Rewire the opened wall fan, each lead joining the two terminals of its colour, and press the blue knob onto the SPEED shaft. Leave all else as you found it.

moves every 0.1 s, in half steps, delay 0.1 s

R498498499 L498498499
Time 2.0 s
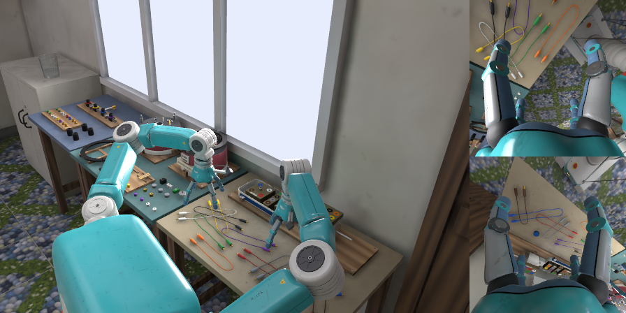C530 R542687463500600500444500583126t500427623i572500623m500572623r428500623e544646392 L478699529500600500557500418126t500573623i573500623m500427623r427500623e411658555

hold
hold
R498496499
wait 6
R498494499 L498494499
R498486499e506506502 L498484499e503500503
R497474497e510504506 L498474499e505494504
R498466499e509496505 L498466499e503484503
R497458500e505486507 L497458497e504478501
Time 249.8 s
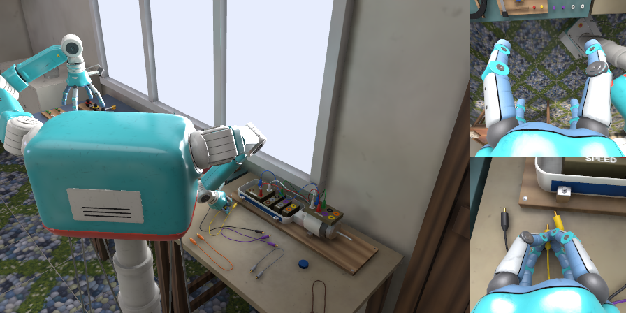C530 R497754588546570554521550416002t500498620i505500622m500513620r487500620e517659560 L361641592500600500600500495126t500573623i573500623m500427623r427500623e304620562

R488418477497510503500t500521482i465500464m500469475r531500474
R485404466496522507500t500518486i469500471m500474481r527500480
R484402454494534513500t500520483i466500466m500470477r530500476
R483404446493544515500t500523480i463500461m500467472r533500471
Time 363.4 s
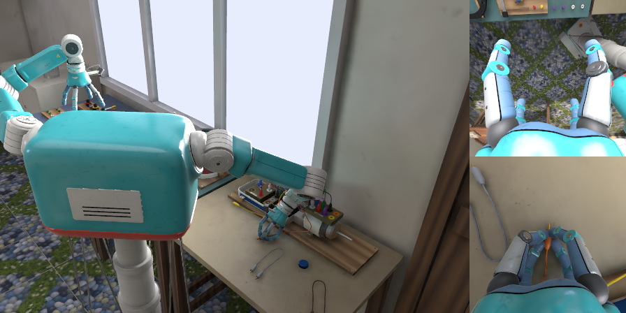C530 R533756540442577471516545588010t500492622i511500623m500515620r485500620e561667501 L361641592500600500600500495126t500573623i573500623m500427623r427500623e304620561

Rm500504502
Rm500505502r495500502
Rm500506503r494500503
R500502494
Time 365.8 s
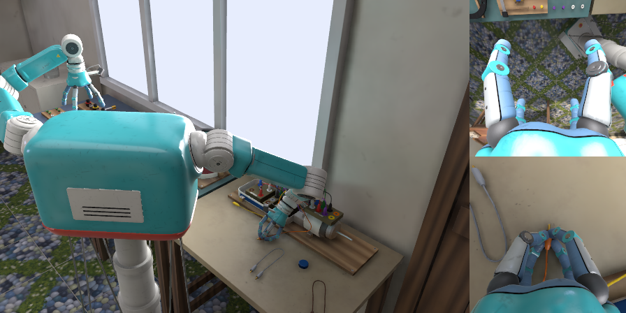C530 R533755539442576471516545588008t500494623i509500624m500516621r485500621e561666501 L361641592500600500600500495126t500573623i573500623m500427623r427500623e304620561

Rt500497500i503500500m500503500r497500500
Ri503500499m500504500r496500500
Rt500498500i503500500r496500501
Rm500504502r495500502
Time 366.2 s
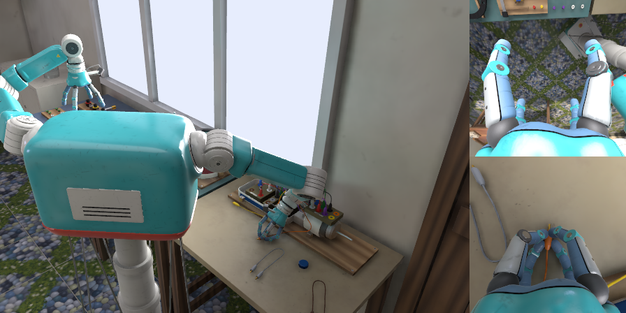C530 R533756539443577471516545588011t500491623i511500623m500516620r484500620e561667501 L361641592500600500600500495126t500573623i573500623m500427623r427500623e304620561

Rm500505502
Rm500506502r494500502
Rr493500503
Rt500504501i494500500m500508504r492500504
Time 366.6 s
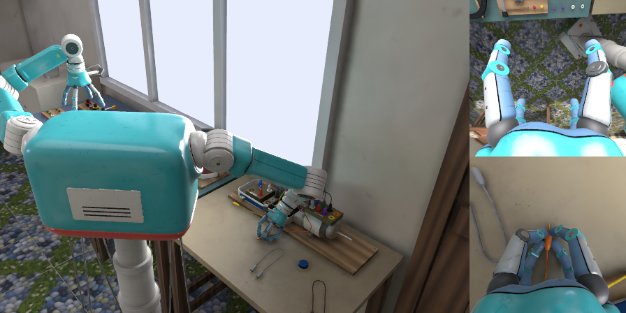C530 R533756539443577471516545588012t500490623i513500624m500516619r484500619e561666501 L361641592500600500600500495126t500573623i573500623m500427623r427500623e304620561

hold
Rt500504500i493500499
Rt500506496i490500494m500498500r502500500
Rt500512492i481500488m500489495r512500495
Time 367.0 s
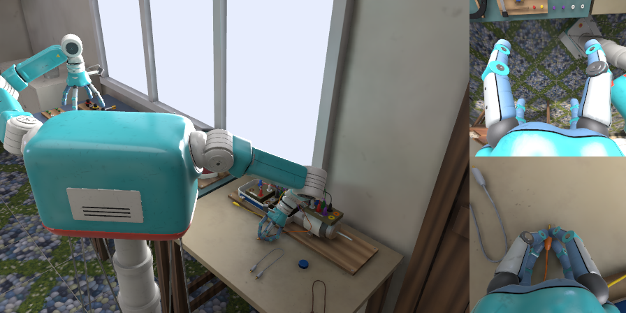C530 R533755539443577471517545588009t500494623i509500624m500517620r484500620e561666501 L361641592500600500600500495126t500573623i573500623m500427623r427500623e304620561

Rt500506496i488500493m500495499r505500499
Rt500503499i491500495m500498500r502500500
Rt500502499i490500495
Ri491500495m500498499r502500499
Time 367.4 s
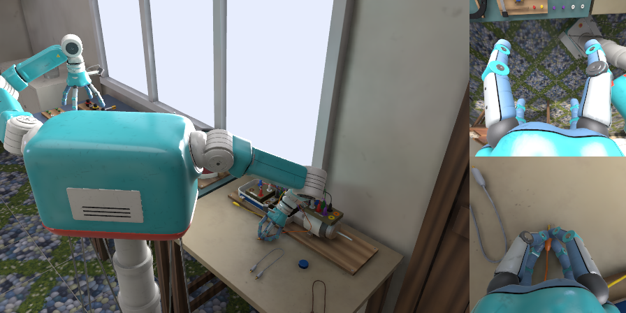C530 R533756539442576471516545588007t500495623i509500624m500516621r485500621e561666501 L361641592500600500600500495126t500573623i573500623m500427623r427500623e304620561

hold
hold
hold
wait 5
Ri492501496m499498499r503501499e495516488
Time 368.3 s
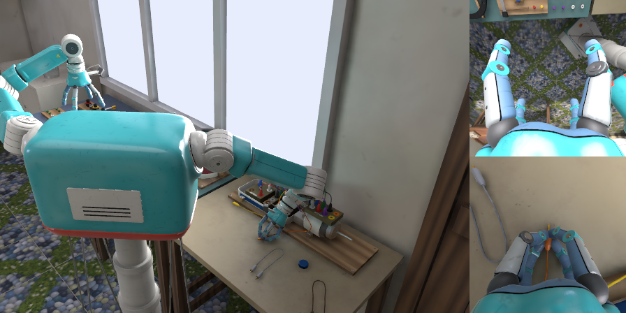C530 R533756539442576471516546588007t500494622i509500623m500516620r485500620e561667501 L361641592500600500600500495126t500573623i573500623m500427623r427500623e304620561

Re488528477
Re485534474
Re483534477
Re481534476
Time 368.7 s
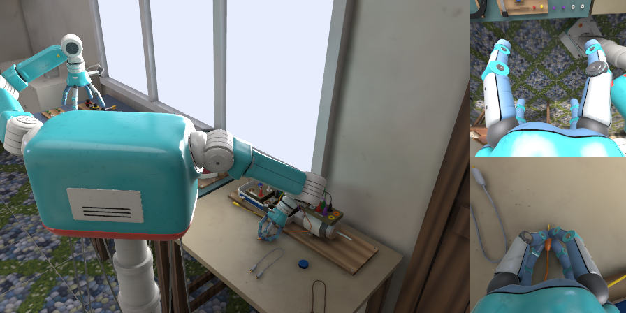C530 R533756539442576471516545588008t500494622i509500623m500516620r485500620e558672496 L361641592500600500600500495126t500573623i573500623m500427623r427500623e304620561

Ri493501497m499497499r503501499e479536479
R501502496i493501497m499497499r503501499e477536478
R501490496i493501496m499497499r503501498e484526478
R501472496501500498500t500502499i493501496m499497499r503501498e497506479
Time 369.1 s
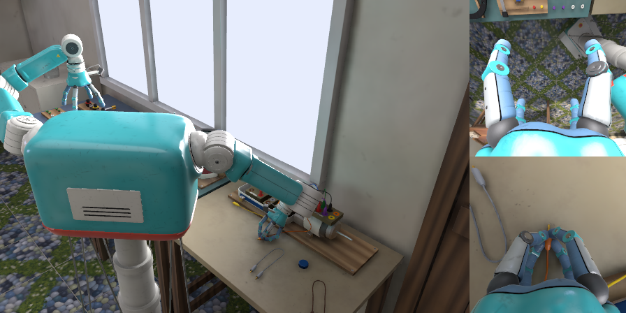C530 R533755539442576471516546588008t500494622i509500623m500516620r485500621e555679492 L361641592500600500600500495126t500573623i573500623m500427623r427500623e304620562

R504436498513496498500t500505497i491500494m500498499r502500499
R510402495528488498500t500506497i490500494m500497499r503500499
R525384490544480495500t500507496i488500493m500495498r505500498
R543384487555474492500t500507496i487500493m500493497r506500497
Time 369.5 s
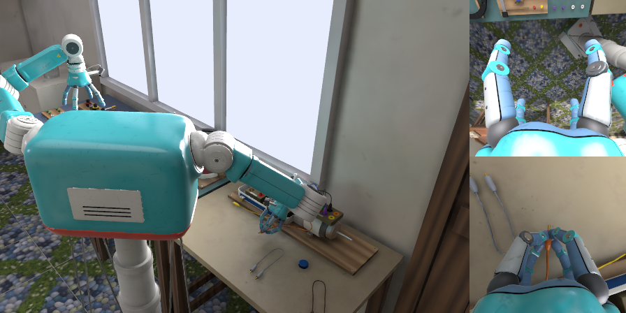C530 R534741539445581479512533594007t500495622i507500622m500516621r485500620e561668480 L361641592500600500600500495126t500573623i573500623m500427623r427500623e304620561

R563396486561470487500t500508495i486500492m500492496r507500497
R574414485563468486500t500509495i485500491m500491496r508500496
R584432483562466480500t500509494i483500490m500490495r509500496
R589444482559466474500t500510494i482500489m500489495r510500496
